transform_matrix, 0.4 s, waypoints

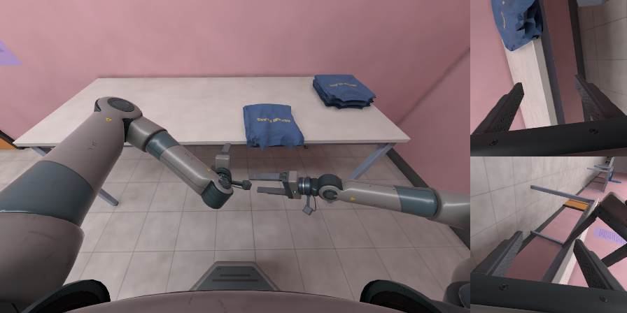R 473 -89 779, 30 87 -40, 4 40 91, 90. L 578 31 831, 90 -7 -43, -43 4 -90, 90. Base. Head 0 49. Camera 133 -2 1340, 66 0 -75, 0 -100 0
right matrix: -0.955 0.038 0.295 0.473 0.285 0.403 0.870 -0.089 -0.086 0.915 -0.395 0.779; gripper: 0.090
left matrix: -0.078 -0.432 0.898 0.578 -0.997 0.037 -0.068 0.031 -0.004 -0.901 -0.434 0.831; gripper: 0.090
base: 0.000 0.000 0.000
head: 0.000 0.850

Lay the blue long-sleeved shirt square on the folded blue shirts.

right matrix: -0.741 0.440 0.507 0.519 0.637 0.222 0.738 -0.134 0.212 0.870 -0.445 0.762
left matrix: -0.127 -0.376 0.918 0.592 -0.992 0.047 -0.118 -0.027 0.001 -0.926 -0.379 0.818
